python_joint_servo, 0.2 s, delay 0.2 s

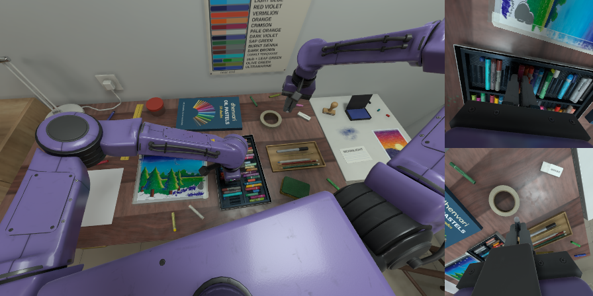R joints 152 47 5 104 -36 -68 66, 475 -398 142, 0 0 -100, -52 -85 0, 9. L joints 93 -3 69 102 -68 -82 29, 310 -107 28, 0 0 -100, 99 -15 0, 9. Torso joints 688. Base. Head -17 61. Camera 113 -19 636, 47 -14 -87, -29 -96 0
right.servo_j([2.660, 0.824, 0.090, 1.816, -0.631, -1.178, 1.158])
right.gripper.move(0.009)
left.servo_j([1.622, -0.052, 1.208, 1.775, -1.193, -1.423, 0.514])
left.gripper.move(0.009)
torso.move(0.688)
base.move(0.000, 0.000, 0.000)
head.move(-0.294, 1.063)

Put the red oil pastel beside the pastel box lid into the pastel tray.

right.gripper.move(0.000)
left.servo_j([1.623, -0.053, 1.208, 1.776, -1.193, -1.422, 0.515])
left.gripper.move(0.024)
head.move(-0.293, 1.062)
